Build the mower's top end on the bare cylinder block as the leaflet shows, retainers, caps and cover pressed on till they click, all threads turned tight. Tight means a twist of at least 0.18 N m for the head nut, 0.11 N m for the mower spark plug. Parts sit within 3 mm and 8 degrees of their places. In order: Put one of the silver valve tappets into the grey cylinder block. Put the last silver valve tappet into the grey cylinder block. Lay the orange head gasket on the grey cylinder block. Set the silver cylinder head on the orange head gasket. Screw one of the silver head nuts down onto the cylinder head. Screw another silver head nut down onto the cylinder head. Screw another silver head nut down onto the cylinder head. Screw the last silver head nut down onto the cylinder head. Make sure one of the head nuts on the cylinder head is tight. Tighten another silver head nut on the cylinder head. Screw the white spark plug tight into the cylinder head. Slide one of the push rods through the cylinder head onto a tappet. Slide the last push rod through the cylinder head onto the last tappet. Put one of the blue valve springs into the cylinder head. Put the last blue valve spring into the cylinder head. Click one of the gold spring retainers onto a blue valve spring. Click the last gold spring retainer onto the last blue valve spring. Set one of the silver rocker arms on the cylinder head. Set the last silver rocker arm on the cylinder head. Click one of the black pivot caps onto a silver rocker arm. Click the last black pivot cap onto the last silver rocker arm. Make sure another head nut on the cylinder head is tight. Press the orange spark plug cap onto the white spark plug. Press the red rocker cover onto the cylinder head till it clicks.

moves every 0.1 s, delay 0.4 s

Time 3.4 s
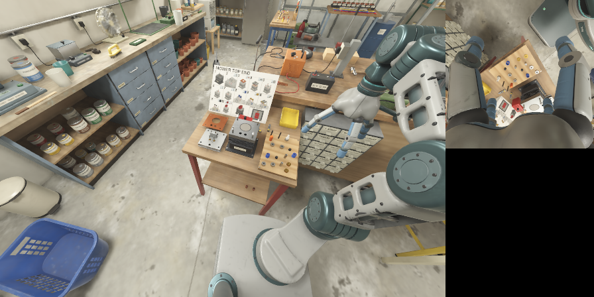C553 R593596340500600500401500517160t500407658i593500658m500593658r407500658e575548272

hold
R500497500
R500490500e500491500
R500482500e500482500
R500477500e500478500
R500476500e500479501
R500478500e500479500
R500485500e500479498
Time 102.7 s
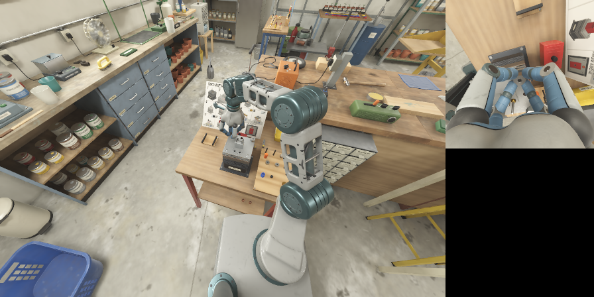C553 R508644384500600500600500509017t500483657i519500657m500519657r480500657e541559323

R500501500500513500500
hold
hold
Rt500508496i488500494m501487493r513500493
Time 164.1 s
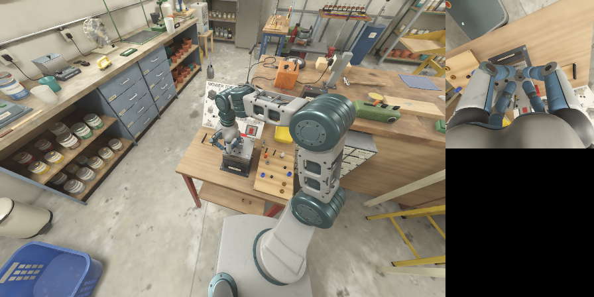C553 R501641359500600500490500599027t500476658i522500657m500522656r476500658e547555308

R500508500
hold
hold
Rt500505500i496500500m500495500r504500501
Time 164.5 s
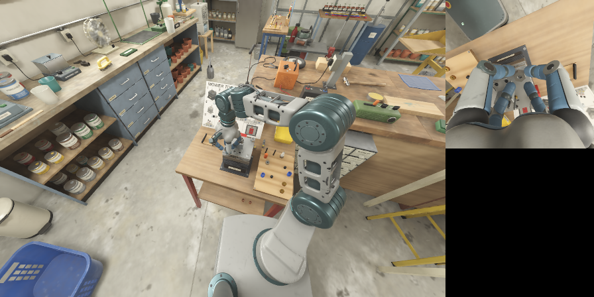C553 R501642359500600500490500599032t500474658i525500657m500525657r475500657e547555308

hold
Rt500505500i496500500r504500500
Ri496500500m500495500r505500500
Rt500500499i496500501m500501500r505500500
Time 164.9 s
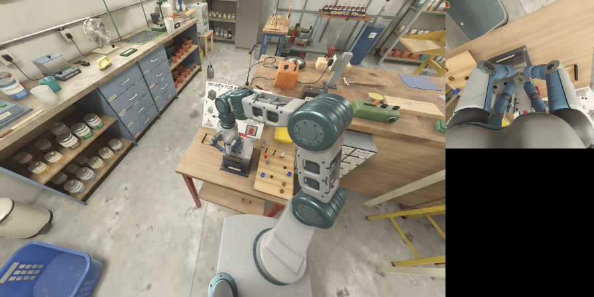C553 R501644359500600500490500599031t500475657i525500657m500525657r475500657e547556308

Ri496500501r505500500
Rt500508496i490500495m500488494r510500495
Rt500523488i470500479m500466480r531500479
Rt500534478i455500460m500452462r546500460
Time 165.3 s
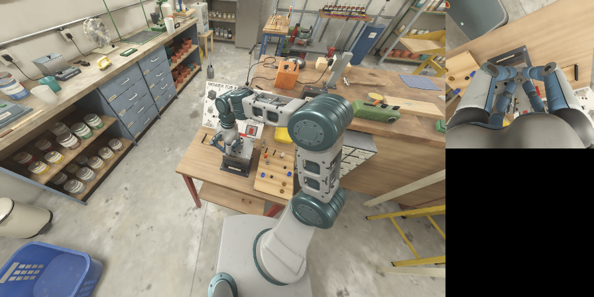C553 R501644359500600500490500599023t500479658i520500657m500521658r480500658e547556308

Rt500536474i452500454m500450455r549500454
R500499500500501500500
R500499500500508500500t500535475i453500455
R500499500500515500500
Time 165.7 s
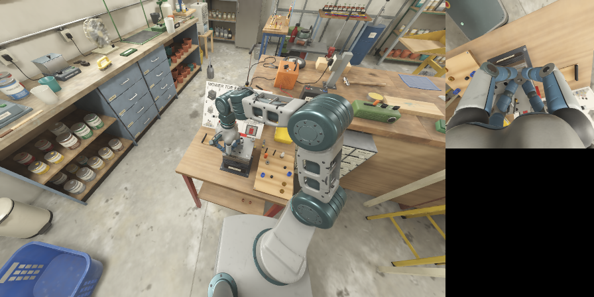C553 R501645359500600500490500599019t500481656i517500657m500519657r483500657e547556308

R500499500500518500500
R500499500500519500500
R500499500500519501500
R500499500500519501500
R500499500500519500500
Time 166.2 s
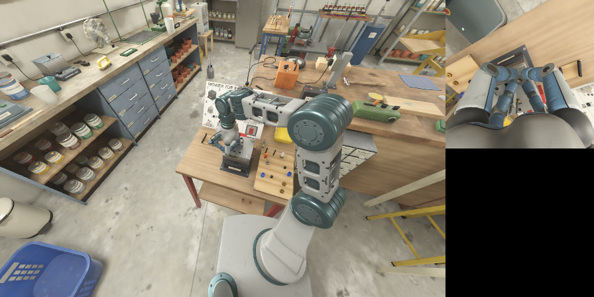C553 R501645359500600500501500600018t500481656i517500657m500519657r483500657e547556308

R500499501500519500500
R500499501500519500500
R500499500500519500500
R500499500500520500500
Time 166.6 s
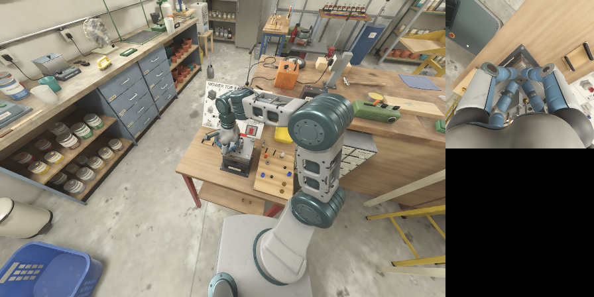C553 R501645359500600500529500596018t500482656i517500657m500519657r483500657e547555308

R500499500500518500500
R500499500500512501500t500533477m500452457
hold
hold
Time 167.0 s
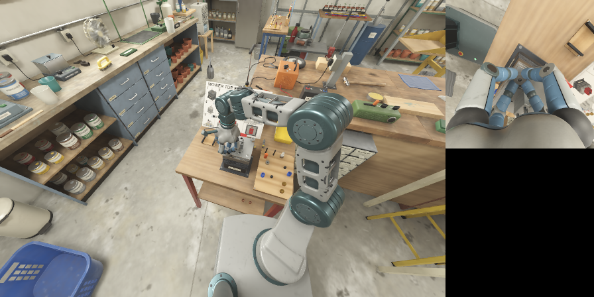C553 R501645359500600500554500584017t500482656i517500657m500518656r483500657e546555308

hold
hold
Ri452499454r548499454
hold
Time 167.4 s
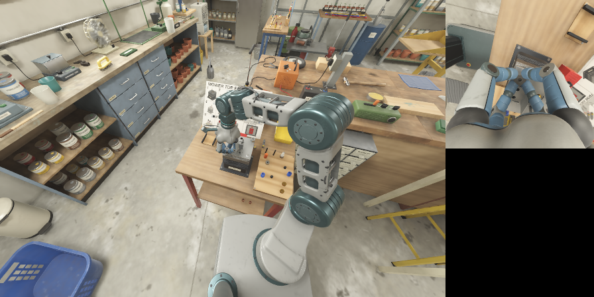C553 R501645359500600500567500574017t500482656i517500657m500518656r483500657e546555308

R500498500
hold
R499498500500501500500
Ri452499454r549499453
Rt500526484i460499468m500461470r540499468
Rt500509496i484500492m500485493r516500492
Rt500499500i501500500m500501500r499500500
Rt500497500i503500500m500503500r497500500
R500499500t500496499i504500499m500504499r496500499
hold
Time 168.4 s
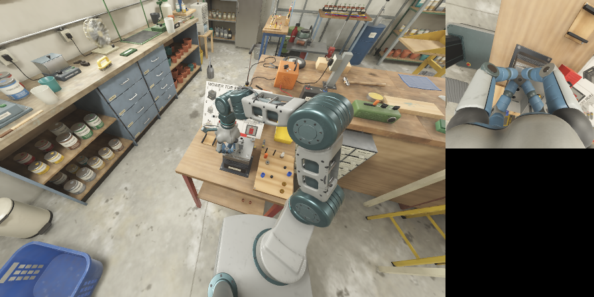C553 R501645359500600500567500574017t500482656i518500657m500518657r482500657e546555308

Rt500499500
Rt500499501i503500500m500502500r497500500
Rt500498502i503500501m500502501
Ri503500501m500502501
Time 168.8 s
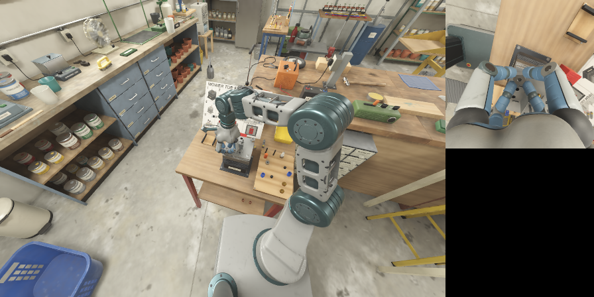C553 R501644359500600500567500574025t500478656i521500657m500522657r478500657e546555308

R500500500500496500500t500498501
R500500500500477500500
R500500500500456500500m500501500e501503500
R500500500500445500500r499500500
R501500500500447500500t500505500i496500500m500496500r504500500
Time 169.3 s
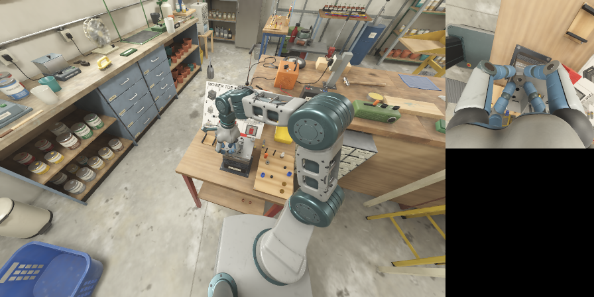C553 R501644359500600500567500574030t500475657i525500657m500525657r475500657e547555308

R500500500500467500500
R500500500500488500500t500505500i495500500m500496500
Rt500505500i495500500m500495500r504500500
Rt500505500i495500500r505500500
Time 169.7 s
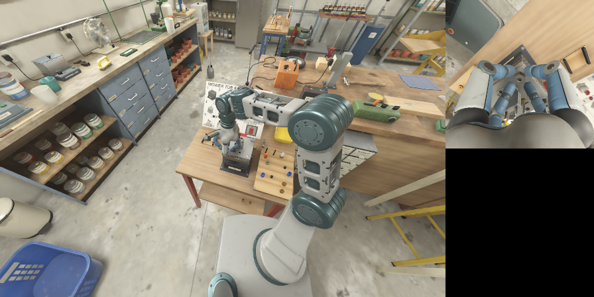C553 R501644359500600500510500600032t500475658i525500657m500525657r475500657e547556308

Rt500501500i501500500m500496500r499500500
Rt500508496i489500495m500490495r511500495
Rt500522486i467500479m500469480r532500479
Rt500534475i453500460m500454461r547500461
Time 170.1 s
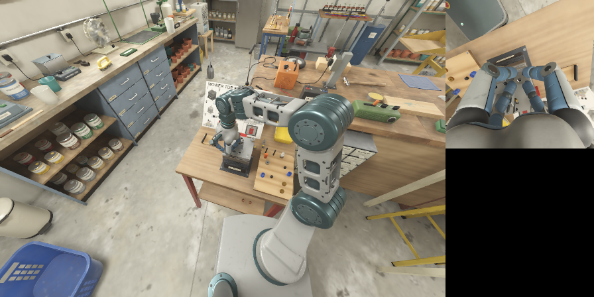C553 R501644359500600500490500599020t500481658i521500658m500520657r478500658e547555308

Rt500536472i450500454m500452455r549500455
Rt500535474i451500455r549500456
Rt500534474
hold
hold
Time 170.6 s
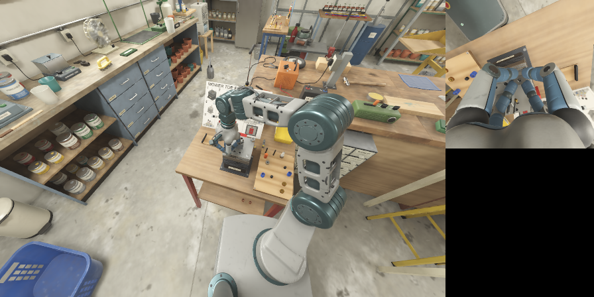C553 R501644359500600500490500599015t500484656i518500657m500518657r481500656e547555308

R500499501500508500500
R500499501500516500500
R500499501500519500500
R500499501500520500500
R500499501500521500500
R501499502500521500500t500532477m500451454
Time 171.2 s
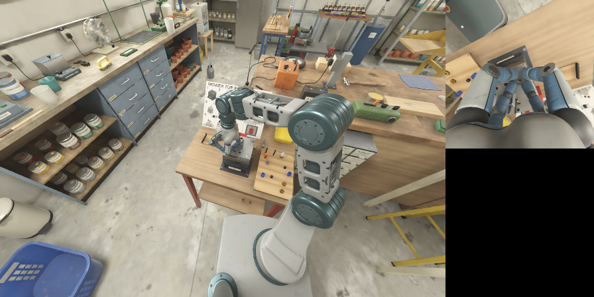C553 R501644359500600500497500600015t500484656i518500657m500518657r481500656e547555308

R501499502499521500500
R501499502499521500500
R502499502500521500500
R502499502500520500500
